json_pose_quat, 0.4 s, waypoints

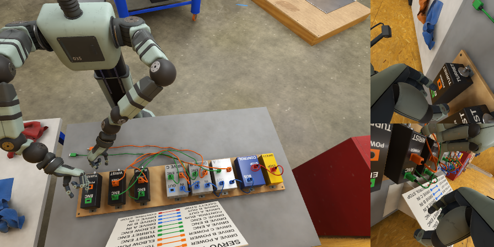R 658 -22 1019, 86 12 -49, -23 96 -16, 20, tips 12 16 104, 12 62 105, 5 36 62, -8 34 55. L 536 24 947, 44 9 -89, -33 94 -7, 16, tips 12 -20 104, 13 -60 105, 5 -36 62, -9 -34 55. Base. Camera 828 319 1778, -48 9 -87, 12 99 4
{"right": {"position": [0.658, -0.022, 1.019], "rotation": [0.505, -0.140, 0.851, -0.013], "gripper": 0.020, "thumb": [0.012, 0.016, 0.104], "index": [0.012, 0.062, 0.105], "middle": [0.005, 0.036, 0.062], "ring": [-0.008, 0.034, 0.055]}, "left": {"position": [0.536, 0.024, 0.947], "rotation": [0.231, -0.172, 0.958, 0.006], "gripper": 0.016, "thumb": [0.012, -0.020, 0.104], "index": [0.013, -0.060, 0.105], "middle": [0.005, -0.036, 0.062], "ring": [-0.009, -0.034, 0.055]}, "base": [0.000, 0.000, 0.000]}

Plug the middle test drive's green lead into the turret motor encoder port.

{"right": {"position": [0.658, -0.021, 1.019], "index": [0.012, 0.062, 0.106], "middle": [0.005, 0.037, 0.062]}, "left": {"position": [0.502, -0.024, 0.940], "rotation": [0.028, -0.341, 0.940, -0.022], "gripper": 0.013, "thumb": [0.012, -0.020, 0.105], "index": [0.013, -0.059, 0.106], "middle": [0.005, -0.036, 0.061]}}
